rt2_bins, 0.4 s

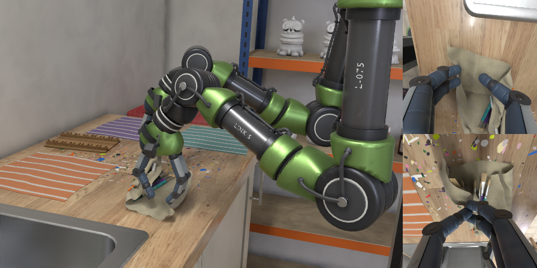R 504 -52 985, 3 25 -97, -100 -2 -3, 0, tips 0 -4 143, 12 3 147, -12 -2 145. L 419 119 953, -2 0 -100, 100 1 -2, 28, tips 0 23 145, 12 -22 146, -12 -22 146. Base. Camera 86 950 1330, 28 -92 -27, -95 -30 5

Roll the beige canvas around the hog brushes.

0 130 128 124 115 128 129 255 128 128 128 128 128 128 128 128 128 128 128 114 128 128 128 198 128 128 128 128 128 128 128 128 128 128 128 128
